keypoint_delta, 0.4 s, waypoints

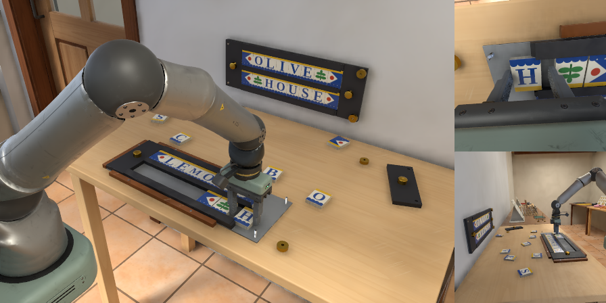R 42 633 730, 0 100 0, -81 0 58, 56. Base. Camera 1512, 0 53 85, 100 0 0

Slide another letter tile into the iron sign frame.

R463499527499501500499501500
